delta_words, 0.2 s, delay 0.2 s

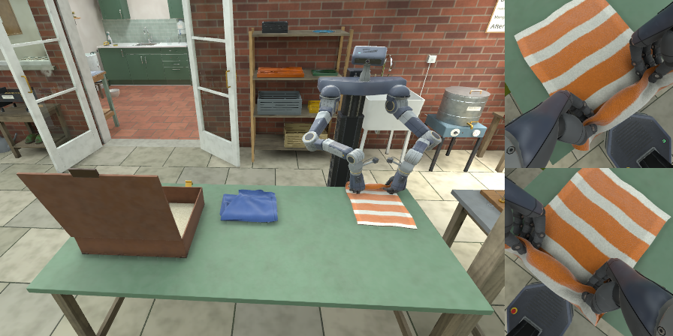R 587 920 1284, 19 75 63, 11 62 -77, 1, tips 15 40 123, 16 56 126, 4 54 124, -13 50 122, -28 52 109. L 748 919 1278, -12 75 65, 20 -62 76, 3, tips 17 -38 124, 23 -56 126, 4 -56 125, -13 -50 122, -28 -52 109. Base. Camera 1744, -1 52 85, 100 2 0

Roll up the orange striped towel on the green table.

R down 1 away 5 tipaway 0 close 1t504528487i503480492m501494498r500499500l500500500 L down 1 away 5 tipaway 0 close 3t502470486i497519492m500507497r500500500l500500500 B500500500
